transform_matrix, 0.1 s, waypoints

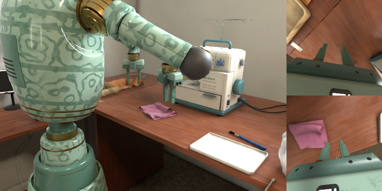R 364 -262 97, 1 -2 -100, -16 -99 2, 30. L 464 83 93, 0 0 -100, 64 -77 -1, 46. Base. Camera -355 -870 416, 65 69 -31, 73 -68 0
right matrix: 0.987 -0.157 0.010 0.364 -0.157 -0.987 -0.020 -0.262 0.013 0.018 -1.000 0.097; gripper: 0.030
left matrix: 0.768 0.641 -0.004 0.464 0.641 -0.768 0.004 0.083 0.000 -0.006 -1.000 0.093; gripper: 0.046
base: 0.000 0.000 0.000

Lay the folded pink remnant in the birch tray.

right matrix: 0.988 -0.154 0.010 0.363 -0.153 -0.988 -0.020 -0.266 0.013 0.018 -1.000 0.099
left matrix: 0.892 0.452 -0.003 0.458 0.452 -0.892 -0.002 0.047 -0.004 0.000 -1.000 0.093
